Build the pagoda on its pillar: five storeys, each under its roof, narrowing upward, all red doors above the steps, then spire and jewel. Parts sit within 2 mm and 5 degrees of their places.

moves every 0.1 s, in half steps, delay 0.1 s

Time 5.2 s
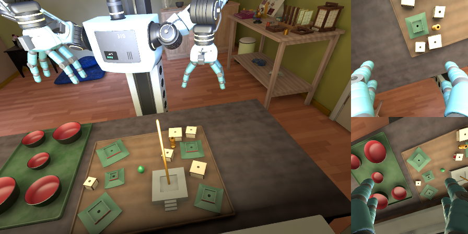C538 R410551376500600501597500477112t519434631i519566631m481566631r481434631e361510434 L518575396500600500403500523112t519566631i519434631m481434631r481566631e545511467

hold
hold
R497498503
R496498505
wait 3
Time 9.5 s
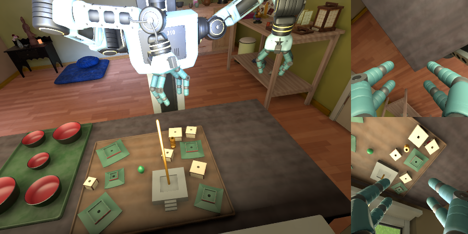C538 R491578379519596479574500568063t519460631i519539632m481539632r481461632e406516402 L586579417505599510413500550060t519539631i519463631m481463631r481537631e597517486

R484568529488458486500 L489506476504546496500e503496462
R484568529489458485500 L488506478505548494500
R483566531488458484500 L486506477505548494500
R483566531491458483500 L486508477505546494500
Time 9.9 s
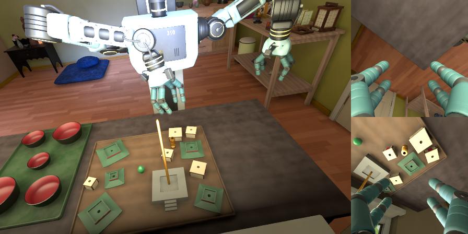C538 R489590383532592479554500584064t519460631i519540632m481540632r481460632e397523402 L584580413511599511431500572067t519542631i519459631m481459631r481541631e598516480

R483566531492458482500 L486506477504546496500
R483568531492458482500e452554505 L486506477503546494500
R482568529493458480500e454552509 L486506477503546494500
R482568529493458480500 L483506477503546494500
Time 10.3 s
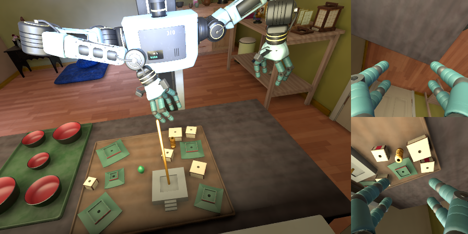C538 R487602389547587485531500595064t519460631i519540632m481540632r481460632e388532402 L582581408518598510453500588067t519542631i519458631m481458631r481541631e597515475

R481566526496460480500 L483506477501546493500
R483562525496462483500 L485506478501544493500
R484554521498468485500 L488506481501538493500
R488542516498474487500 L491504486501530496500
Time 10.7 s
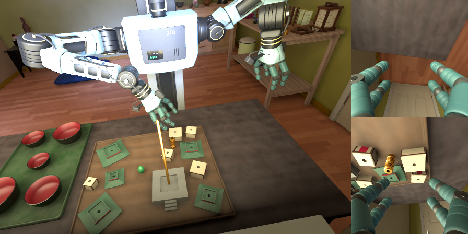C538 R484613393558581495508500600064t519460631i519540632m481540632r481460632e382541404 L580583404524597505478500598067t519542631i519458631m481458631r481541631e595513470

R491530513500482492500 L492502490500520497500
R495516509 L496500496499512499500
R497506506500496497500
L499500501
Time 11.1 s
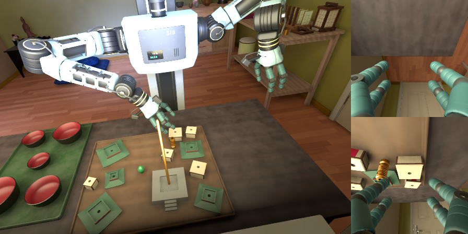C538 R483617395562579500500500600064t519460631i519540632m481540632r481460632e380544405 L579583402526597503488500599067t519542631i519458631m481458631r481541631e595513469

hold
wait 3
L499498504
R501500501
hold
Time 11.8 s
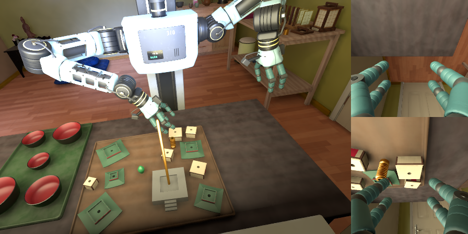C538 R483617395562579500500500600064t519460631i519540632m481540632r481460632e380544405 L579583402525597503488500599067t519542631i519458631m481458631r481541631e595513469

L497498503
hold
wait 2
R511514502501498501500
R521528503
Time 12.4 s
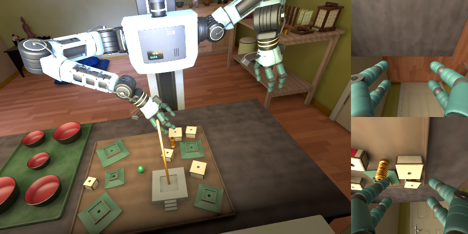C538 R484617394562579500500500600064t519460631i519540632m481540632r481460632e380544405 L579583402525597503488500599067t519542631i519458631m481458631r481541631e595513469

R527544503
R524550503
R514548502e532520480
R506540503
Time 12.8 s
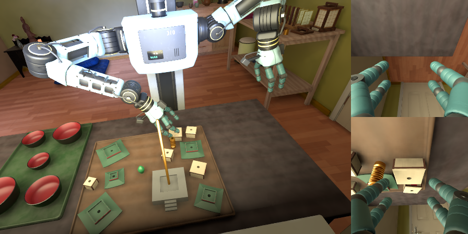C538 R488625395561579501499499600064t519460631i519540632m481540632r481460632e386548400 L579583402525597503488500599067t519542631i519458631m481458631r481541631e595513469

R500524503
hold
hold
hold
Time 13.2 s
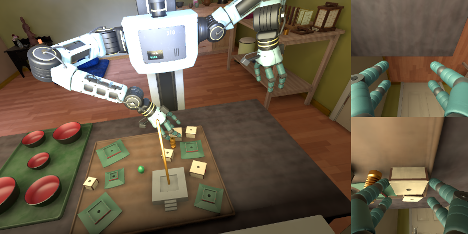C538 R489629395561579501499500600064t519460631i519540632m481540632r481460632e388549399 L579583402525597503488500599067t519542631i519458631m481458631r481541631e595513469

R499500501t500506500i500495500m500495500r500505500 L497500497501506499500
R500500500499502501500t500501500i500498500m500498500r500502500 L495502493501512499500
Rt500505499i500492499m500492499r500508499 L492504488501522496500
R500500500t500505500i500495500m500495500r500505500 L489504485501530496500
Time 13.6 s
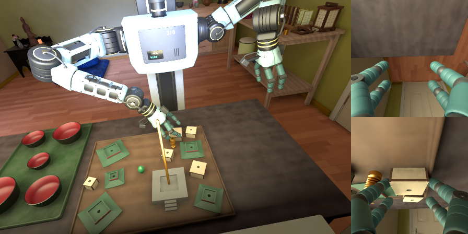C538 R489629395561579500500500600057t519463631i519536631m481536631r481464631e388549399 L579583401526596502494500600067t519542631i519458631m481458631r481541631e595512468

R499500501499500499500i500495500m500495500r500505500 L485506481500538494500
R499496501t500501500i500497500m500498500r500502500 L483506480498544493500
R499484501t500505499i500490498m500492498r500508498 L482508478498546493500
R499464501t500509498i500483497m500486497r500514497 L482506478498548493500
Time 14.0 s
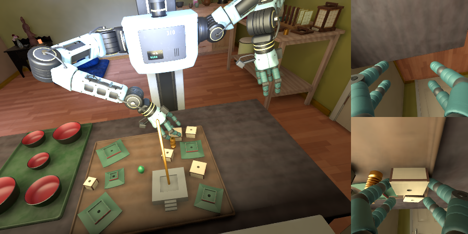C538 R489629394561579500500500600053t519465631i519534631m481531631r481469631e387549399 L576585397530595495518499598067t519542631i519458631m481458631r481541631e594512466

R500436503t500511498i500482496m500485496r500515496 L481506477498546493500
R499412501t500514498i500480496m500487497r500513497 L481506477495546493500
R498390496500504500500t500513498i500481496m500493498r500507498 L481506477495546493500
R499380489500506500500t500510499i500484497m500500501r500500501 L481508480495548493500
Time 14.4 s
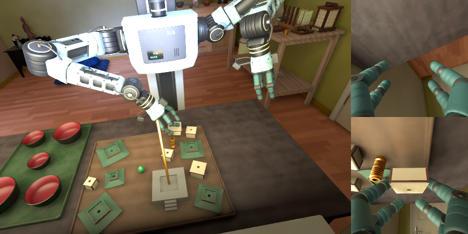C538 R489615394561579499501501600050t519467631i519533631m481516627r481484627e384543402 L573586393531594485545500589067t519542631i519458631m481458631r481541631e594512464

R499376475500512500500t500508499i500487498m500505502r500495502e484448523 L481508480495548493500
R498376463500518500500t500506500i500490499m500508503r500492503e487450523 L479508481494548495500
R498382446501526499500t500505500i500492499m500508502r500492502e492452520 L481506480496546496500
R497388435501532499500t500504500i500493499m500507501r500493501 L479506481496546496500
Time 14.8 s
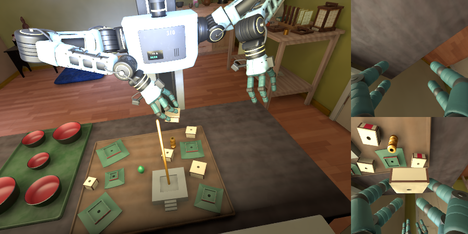C538 R488594388561579493511501599051t519466631i519534631m481522630r481478630e382534406 L570588388529592474568499573067t519542631i519458631m481458631r481541631e594513464

R495392428501536499500 L479506481493546496500
R495394425500538500500t500506499i500491499m500501500r500499500 L479508481493546496500
R495394425499538499500t500509499i500486498m500495499r500505499e516456509 L479508481493546496500
R495394425499538499500t500511498i500483497m500492498r500508498 L481508482493546496500
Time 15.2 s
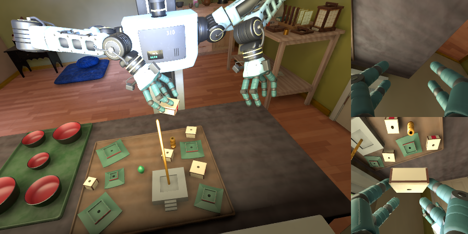C538 R487575374558579481532500595051t519466631i519534631m481525630r481475630e383527408 L566589384522590464586500551067t519542631i519458631m481458631r481541631e596515464

R494394424499538499500 L482506484493544499500
R492396422499540501500t500509498i500485497m500497499r500503499 L484504485493538499500
R493410418499542501500t500507499i500488498m500502501r500498501e540458498 L487504491496530499500
R493424413499544499500t500506500i500490499m500505502r500495502e547460496 L490502493496520499500
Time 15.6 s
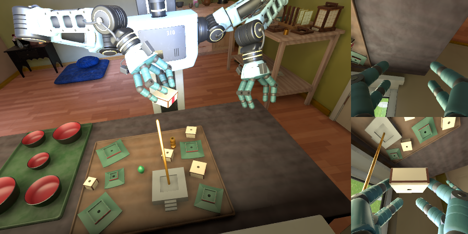C538 R486558360552579468553500585051t519467631i519533631m481519629r481481629e388519408 L563590381514589456596500530067t519542631i519458631m481458631r481541631e598519465

R492452408499546499500t500505500i500492499m500506502r500494502e548468492 L494500497497512500500
R490474407499546499500t500505500m500505501r500494501e549476488
R490494413497544500500t500504499i500493499m500504500
R491504424497540500500t500505499i500492499m500502500r500499500
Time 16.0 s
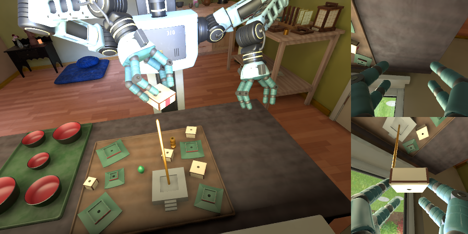C538 R485551344541579455574500567052t519466631i519534631m481525630r481475630e396515407 L563590381511588454597500524067t519542631i519458631m481458631r481541631e599519466

R492510441497532500500t500507499i500488498m500497499r500503499
R493508461497522500500t500510498i500484497m500493498r500507498
R493506480t500511498i500483497m500492498r500508498
R495502493i500484497m500495499r500505499
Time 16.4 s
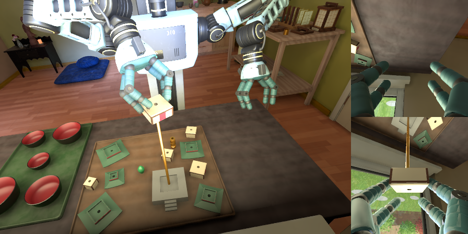C538 R484553335534579449583500555051t519467631i519533631m481520629r481479629e401514405 L563590381511588454597500525067t519542631i519458631m481458631r481541631e599520466

R497500500500502500500t500509499i500486498m500499500r500501500
Rt500507499i500488498m500503501r500497501
Rt500505500i500490499m500506502r500494502
R499500501499500499500t500504500i500493499m500507502r500493502
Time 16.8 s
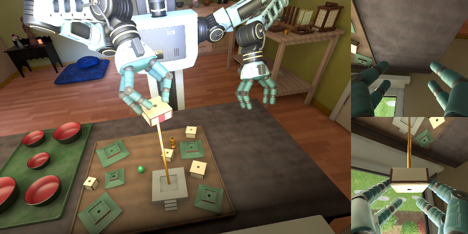C538 R484553335533579449584500555051t519466631i519534631m481521629r481479630e401514405 L563590381511588454597500525067t519542631i519458631m481458631r481542631e599520466

R499502501497500497500t500504500m500506501r500494501
R497506503496500496500t500505499i500492499m500502500r500498500
R497512503493500496500t500508499i500488498m500497499r500503499
R497518503493500496500t500510498i500485497m500493498r500507498
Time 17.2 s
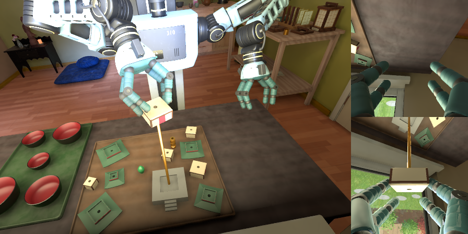C538 R484554335535577447584500555051t519466631i519534631m481525630r481475630e400514405 L563590381511588454597500525067t519542631i519458631m481458631r481541631e599520466

R497522500i500484497m500493498r500507498
R496526502i500485497m500496499e499504499
R499534501t500508499i500487498m500500501r500501500e500506497
R499546504t500506499i500489498m500503501r500497501e500508494
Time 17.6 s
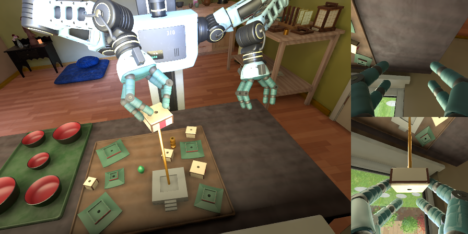C538 R484559335535576445584500555051t519467631i519534631m481519629r481481629e399515405 L563590381511588454597500525067t519542631i519458631m481458631r481541631e599520466

R499562501500502500500t500505500i500490499m500505502r500495502e501514490
R497578503500506500500t500504500i500492499m500505501r500494501e505516488
R499592501500512500500e515516484 L499500501
R500598503501520499500e525514482
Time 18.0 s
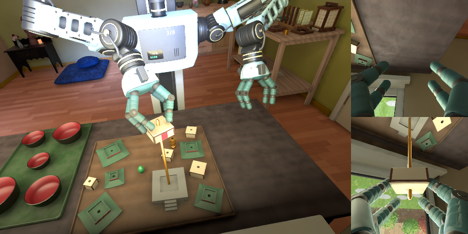C538 R483571335534576444585500552052t519466631i519534631m481524630r481476630e399518403 L562590381511588454597500525067t519542631i519458631m481458631r481542631e599520466

R500600503501526499500t500507499i500488498m500498499r500502499
R500600503500528500500t500509499i500485498m500495499r500505499
R500600503500528500500t500510499i500484498m500494499r500506499
R500600503500528500500
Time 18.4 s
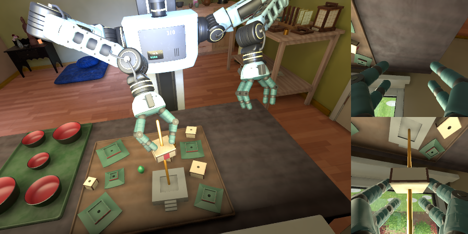C538 R484589335525576440593500538051t519467631i519533631m481521630r481478629e405521400 L563590381511588454597500525067t519542631i519458631m481458631r481541631e599519466

R500600503500530500500t500508499i500487498m500499500r500501500
R500600503500530500500t500506499i500489498m500503500r500497501e542560468
R500598503499528499500t500505499i500491498m500505500r500495501e541566470
R500596503499528499500t500504500i500493499m500506501r500494501
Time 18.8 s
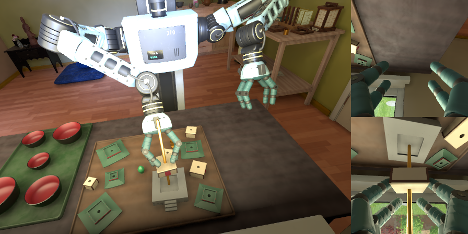C538 R484607335513576436598500521051t519466631i519534631m481522630r481478630e412530394 L563590381511588454597500525067t519542631i519458631m481458631r481541631e599520466

R500586503500522500500m500505501
R500572503500518500500t500507499i500489498m500499500r500501500
R499554501t500510499i500485498m500494499r500506499
R499538501t500510498i500484497m500492498r500507498
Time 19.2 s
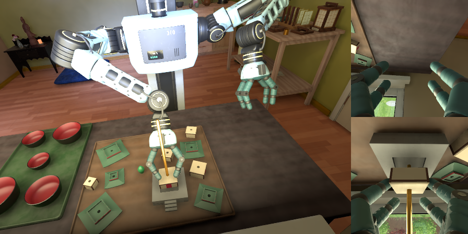C538 R484620335506576435600500509051t519466631i519534631m481523630r481476630e418539391 L563590381511588454597500525067t519542631i519458631m481458631r481541631e599520466

R499526501500502500500m500495499r500505499
R499518501t500508499i500487498m500500499r500501500
R499512501t500506499i500490498m500504501r500496501
Rt500505500i500491499m500506502r500494502
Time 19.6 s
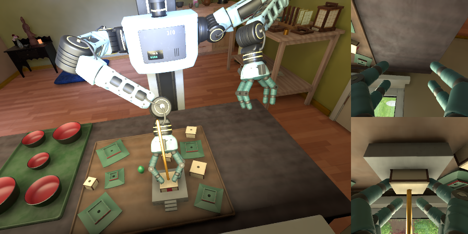C538 R484624335505576435600500508051t519466631i519533631m481520629r481480629e419541391 L563590381511588454597500525067t519542631i519458631m481458631r481541631e599520466

Rt500504500i500492499m500506502r500494501
Rt500505500m500503501r500497501
Rt500507499i500490498m500500499r500501499
Rt500506499i500491499m500498499
R496498502t500502500i500497500m500499500r500501500 L496500499500506497500
